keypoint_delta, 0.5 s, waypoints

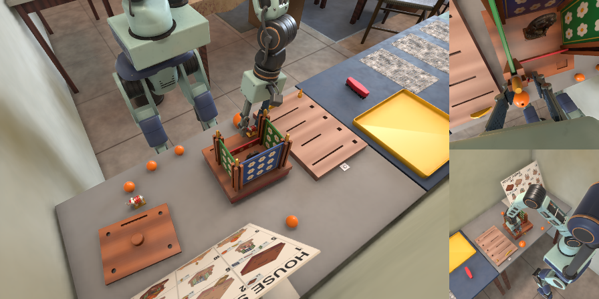R 58 565 485, -16 98 -8, -86 -18 -49, 43. Base. Camera 629, -3 81 58, 100 4 0

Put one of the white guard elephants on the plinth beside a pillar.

R500500500512503507488497493 B500500500
